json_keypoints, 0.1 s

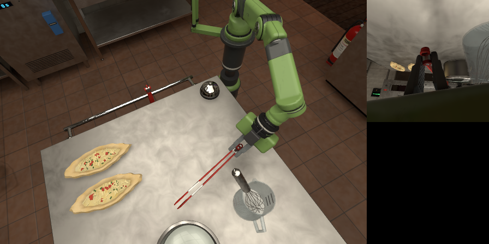R 634 106 989, 38 -41 -83, 48 85 -21, 16. Camera 899 68 1628, -44 -21 -87, -32 94 -6
{"arm": {"points": [587.6, 155.6, 1087.8, 625.2, 90.8, 992.4, 642.2, 121.2, 985.1]}}

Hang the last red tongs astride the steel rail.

{"arm": {"points": [572.4, 144.7, 1101.7, 613.7, 83.7, 1006.4, 620.5, 101.4, 1000.1]}}
